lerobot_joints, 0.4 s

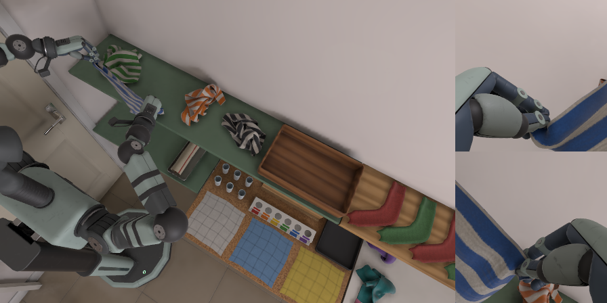R joints 150 46 75 118 51 3 -6, 488 -72 648, 34 50 -79, 90 6 43, 0, tips 13 41 104, 19 45 106, 2 39 105, -11 38 102. L joints 162 48 64 99 42 -20 -40, 498 138 735, 40 -37 -84, -75 39 -53, 0, tips 14 -36 105, 18 -42 105, 3 -40 106, -10 -38 102. Torso joints 838. Base. Camera 154 -558 1431, 39 18 -91, 53 -85 6
{"right_j1.pos": 149.5, "right_j2.pos": 46.2, "right_j3.pos": 75.2, "right_j4.pos": 117.9, "right_j5.pos": 50.6, "right_j6.pos": 3.1, "right_j7.pos": -6.0, "right_grip.pos": 0, "right_thumb_x.pos": 12.8, "right_thumb_y.pos": 40.6, "right_thumb_z.pos": 104.3, "right_index_x.pos": 18.6, "right_index_y.pos": 45.3, "right_index_z.pos": 106.3, "right_middle_x.pos": 2.0, "right_middle_y.pos": 39.1, "right_middle_z.pos": 104.9, "right_ring_x.pos": -10.6, "right_ring_y.pos": 38.4, "right_ring_z.pos": 102.4, "left_j1.pos": 161.9, "left_j2.pos": 47.6, "left_j3.pos": 63.6, "left_j4.pos": 99.1, "left_j5.pos": 42.2, "left_j6.pos": -20.1, "left_j7.pos": -40.4, "left_grip.pos": 0, "left_thumb_x.pos": 13.9, "left_thumb_y.pos": -36.2, "left_thumb_z.pos": 104.9, "left_index_x.pos": 18.0, "left_index_y.pos": -42.0, "left_index_z.pos": 105.5, "left_middle_x.pos": 2.5, "left_middle_y.pos": -39.6, "left_middle_z.pos": 106.3, "left_ring_x.pos": -10.4, "left_ring_y.pos": -38.1, "left_ring_z.pos": 102.1, "t1.pos": 837.6, "forward.pos": 0.0, "left.pos": 0.0, "turn_left.pos": 0.0}

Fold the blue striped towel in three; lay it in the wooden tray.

{"right_j1.pos": 156.7, "right_j2.pos": 46.7, "right_j3.pos": 75.6, "right_j4.pos": 110.3, "right_j5.pos": 53.6, "right_j6.pos": -3.4, "right_j7.pos": -22.5, "right_grip.pos": 0, "right_thumb_x.pos": 17.4, "right_thumb_y.pos": 70.7, "right_thumb_z.pos": 86.7, "right_index_x.pos": 15.4, "right_index_y.pos": 23.2, "right_index_z.pos": 95.9, "right_middle_x.pos": 4.1, "right_middle_y.pos": 31.0, "right_middle_z.pos": 99.5, "right_ring_x.pos": -10.6, "right_ring_y.pos": 38.6, "right_ring_z.pos": 102.4, "left_j1.pos": 161.1, "left_j2.pos": 49.4, "left_j3.pos": 72.2, "left_j4.pos": 106.5, "left_j5.pos": 54.2, "left_j6.pos": -8.9, "left_j7.pos": -33.1, "left_grip.pos": 0, "left_thumb_x.pos": 16.8, "left_thumb_y.pos": -68.3, "left_thumb_z.pos": 86.9, "left_index_x.pos": 15.8, "left_index_y.pos": -23.4, "left_index_z.pos": 96.6, "left_middle_x.pos": 4.5, "left_middle_y.pos": -29.2, "left_middle_z.pos": 99.7, "left_ring_x.pos": -10.4, "left_ring_y.pos": -38.2, "left_ring_z.pos": 102.2, "t1.pos": 837.2, "forward.pos": 0.0, "left.pos": 0.1, "turn_left.pos": 0.0}
